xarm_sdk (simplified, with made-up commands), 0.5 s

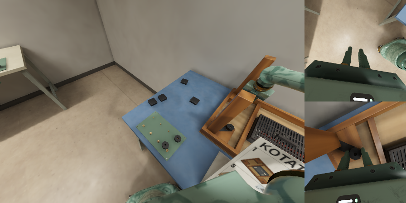R 444 -698 71, 9 -24 -97, -95 -32 -1, 34. L 555 382 358, 21 5 -98, -67 -72 -18, 21. Base. Head -15 50. Camera 196 -21 545, 62 -17 -77, -26 -97 0
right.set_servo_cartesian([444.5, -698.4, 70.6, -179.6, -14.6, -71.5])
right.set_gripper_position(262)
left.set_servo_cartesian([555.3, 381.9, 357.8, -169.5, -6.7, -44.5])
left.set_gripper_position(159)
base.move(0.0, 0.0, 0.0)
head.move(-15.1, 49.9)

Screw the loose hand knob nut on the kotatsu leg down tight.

right.set_servo_cartesian([442.8, -697.4, 70.2, -179.2, -14.9, -46.2])
right.set_gripper_position(347)
left.set_servo_cartesian([554.9, 382.4, 357.8, -169.5, -6.8, -44.5])
base.move(-0.2, 0.1, 0.0)
